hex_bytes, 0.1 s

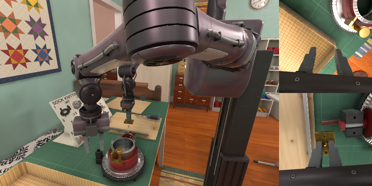R -61 411 748, 0 100 1, -19 1 -98, 11. L -157 343 415, 0 100 0, 97 0 26, 36. Base. Camera 560, 0 32 95, 100 0 0

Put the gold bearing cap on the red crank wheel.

8468F37E98038017F9FFF800800800800800800AB7800800800
